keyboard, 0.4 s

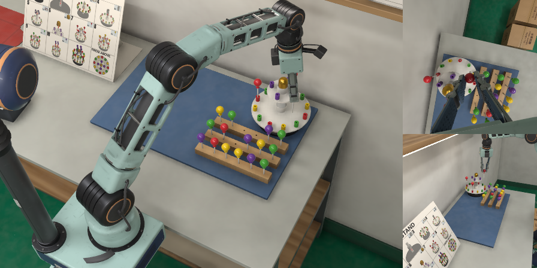R 197 1200 1088, 13 99 -1, -3 0 -100, 23. Base. Camera 1421, -4 78 62, 100 6 0

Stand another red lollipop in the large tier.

> d42 f33 w30 q1 x4
